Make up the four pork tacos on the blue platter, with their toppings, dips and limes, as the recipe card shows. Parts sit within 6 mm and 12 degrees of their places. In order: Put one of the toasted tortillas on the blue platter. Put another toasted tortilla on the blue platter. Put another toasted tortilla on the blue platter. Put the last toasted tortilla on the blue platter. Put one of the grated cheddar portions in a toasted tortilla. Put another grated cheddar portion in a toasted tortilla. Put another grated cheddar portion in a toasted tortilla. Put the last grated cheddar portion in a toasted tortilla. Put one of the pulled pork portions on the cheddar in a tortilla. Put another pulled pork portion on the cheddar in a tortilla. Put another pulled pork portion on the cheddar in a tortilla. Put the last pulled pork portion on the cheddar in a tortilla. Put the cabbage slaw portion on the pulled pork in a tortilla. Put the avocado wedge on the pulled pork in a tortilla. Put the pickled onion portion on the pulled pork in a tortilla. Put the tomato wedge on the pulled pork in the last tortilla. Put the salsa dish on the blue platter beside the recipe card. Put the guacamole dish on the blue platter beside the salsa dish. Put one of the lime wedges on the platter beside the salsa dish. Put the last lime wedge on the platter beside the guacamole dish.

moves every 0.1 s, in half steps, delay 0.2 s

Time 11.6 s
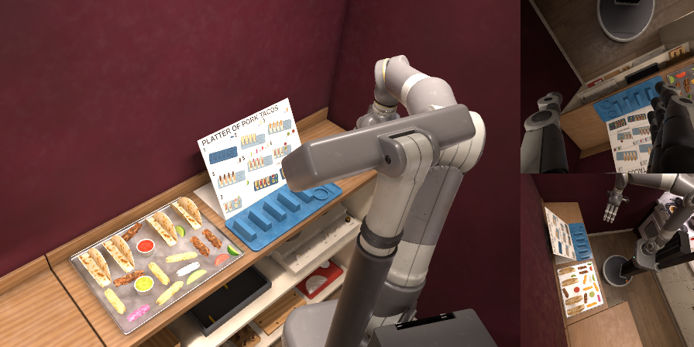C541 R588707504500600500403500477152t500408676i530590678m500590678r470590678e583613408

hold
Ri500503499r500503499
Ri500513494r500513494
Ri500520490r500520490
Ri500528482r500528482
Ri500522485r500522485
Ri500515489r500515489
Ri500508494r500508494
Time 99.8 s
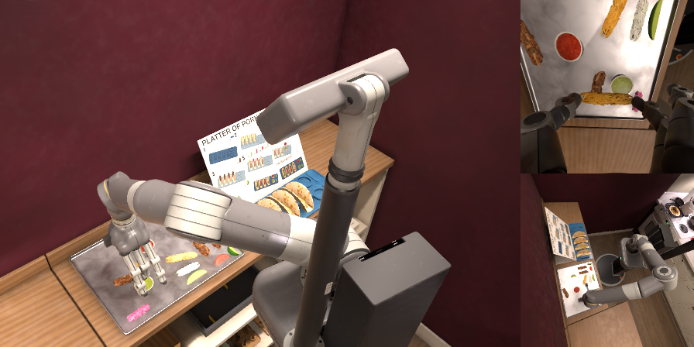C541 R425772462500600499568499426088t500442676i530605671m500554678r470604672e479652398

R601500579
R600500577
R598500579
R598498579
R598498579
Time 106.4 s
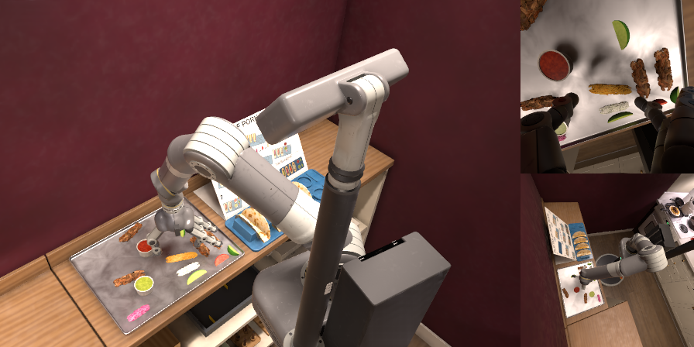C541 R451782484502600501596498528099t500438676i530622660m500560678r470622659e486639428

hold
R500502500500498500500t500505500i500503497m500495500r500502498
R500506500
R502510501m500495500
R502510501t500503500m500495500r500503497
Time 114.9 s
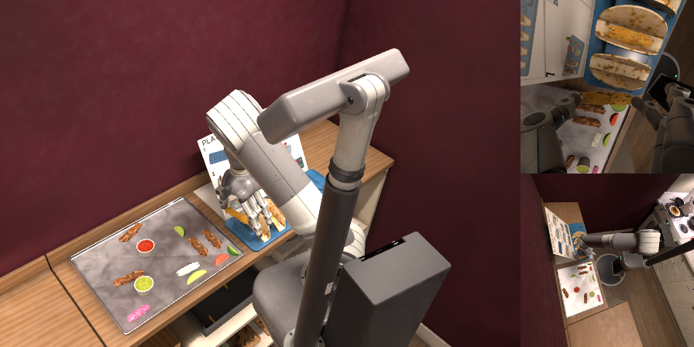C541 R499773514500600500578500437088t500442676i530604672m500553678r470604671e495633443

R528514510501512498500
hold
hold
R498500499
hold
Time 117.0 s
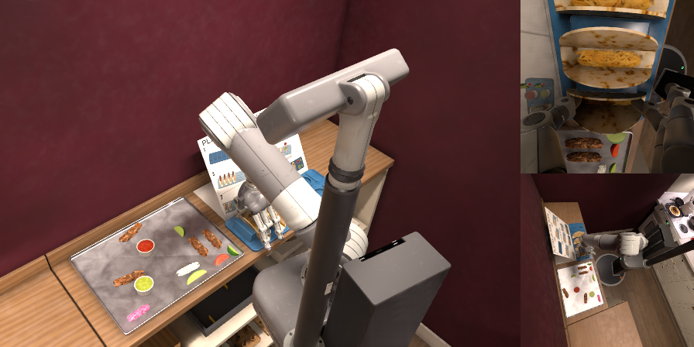C541 R509790517501600499567499426088t500442676i530604672m500553678r470604671e490644458

Rt500499500m500501500
Rt500498500m500502500
Rt500496500m500503500
Rt500495500m500504500
hold
Rt500499500i500509494m500504500r500509494
Ri500515490r500514491
Ri500515489r500515490
R500498500i500512490r500512491
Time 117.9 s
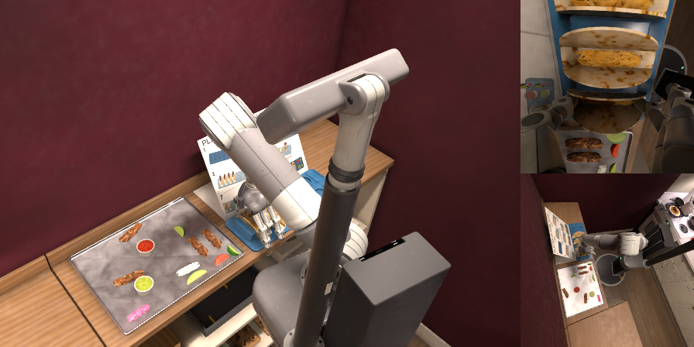C541 R509790517501600499567499426098t500437676i530605671m500558678r470605671e490644458

R500486500i500508494r500507494
R500470500r500505496
R498452499i500503498r500503497
R491440495i500501499
R463448485
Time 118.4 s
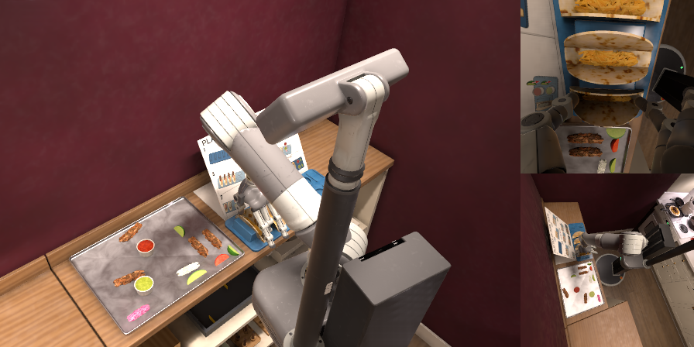C541 R509785517500600499567499426099t500438676i530624658m500560678r470624658e491642456

R432468472
R404486462
R391498459
R395510460
R412520466
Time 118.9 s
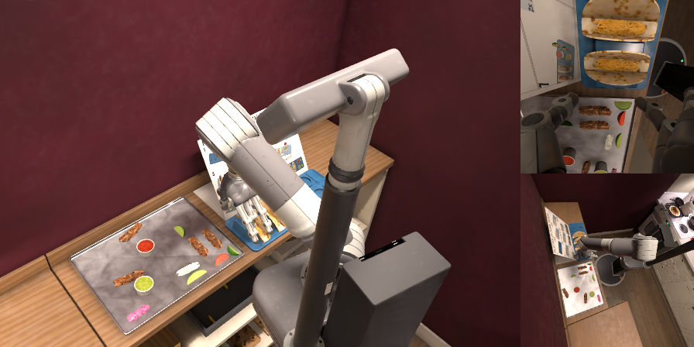C541 R492775511501600499567499426099t500437676i530624657m500560678r470624657e490637442

R444528477
R475528490
R493518496
hold
hold
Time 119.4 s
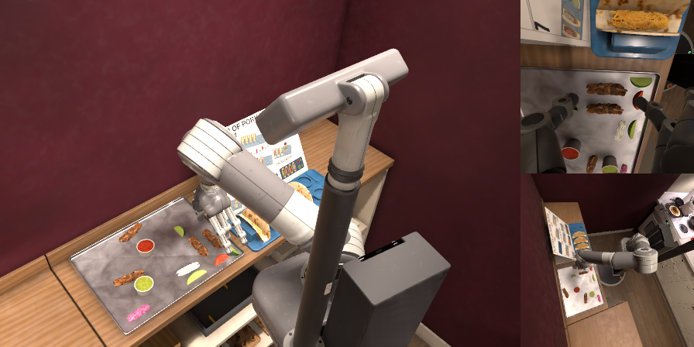C541 R476781504501600499567499426099t500437676i530624657m500560678r470624657e482644433

hold
hold
R502514501t500503500i500500501m500496500r500500501
R500530500t500506500i500495505m500491500r500496504
R500542500t500502500i500499501m500497500r500500501
R502546501i500500499m500502500
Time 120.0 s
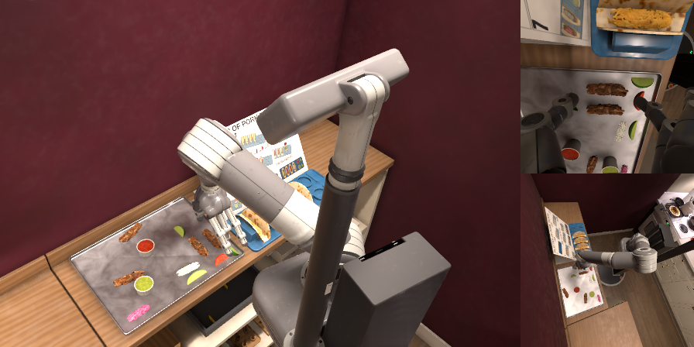C541 R476782504501600499567499426099t500437676i530624657m500560678r470624657e482645434

R501536498r500502498
R500522500i500504496
Rt500499500i500503497r500502498
Ri500503497r500503497
hold
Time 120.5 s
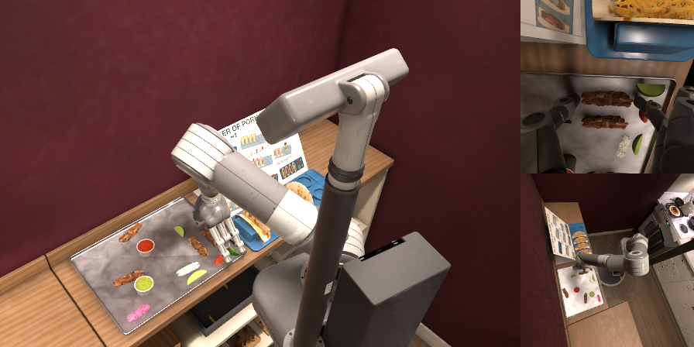C541 R476793504501600499567499426095t500440676i530620661m500558678r470622659e478650438

Ri500503497
Rt500504500i500506495m500495500r500503498
Rm500494500
hold
Rt500504500m500494500
Rm500494500
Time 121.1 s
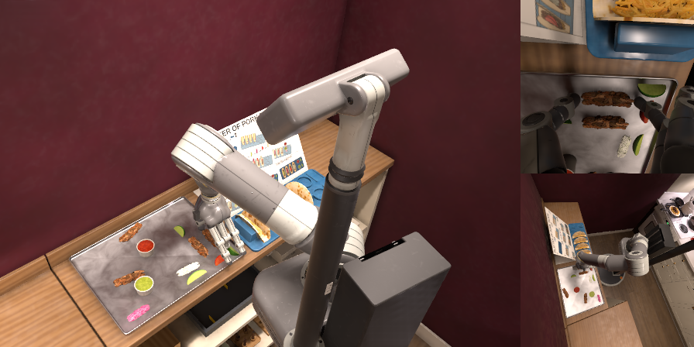C541 R476793504501600499567499426093t500441676i530621660m500557678r470623658e478650438

hold
Rt500498501m500494501
Rm500499501
Rt500504500m500495500r500499501
R500504500t500508500i500497503m500490500r500494505
Rt500511499i500492507m500486499r500493506
Ri500491508r500492506
